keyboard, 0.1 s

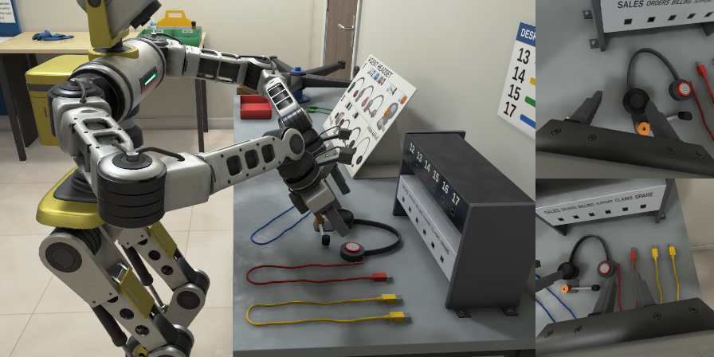R 145 490 765, 56 82 11, 20 0 -98, 30. L 183 555 989, 53 82 -22, -38 -1 -93, 76. Base. Camera 616, 1 46 89, 100 -1 0

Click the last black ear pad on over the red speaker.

R> a1 r6 s9 L> a3 r2 w23 q2
